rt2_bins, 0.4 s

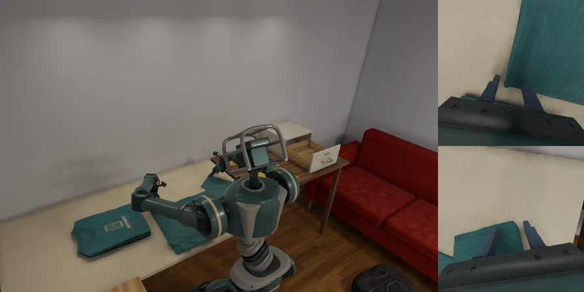R 696 -244 811, 48 32 -82, 54 -84 -1, 51. L 560 249 807, 1 -1 -100, -100 -1 -1, 46. Base. Camera -744 755 1944, 72 -52 -46, -57 -82 5

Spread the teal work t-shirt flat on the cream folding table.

0 128 128 126 128 128 128 136 128 128 125 128 128 128 147 128 128 128
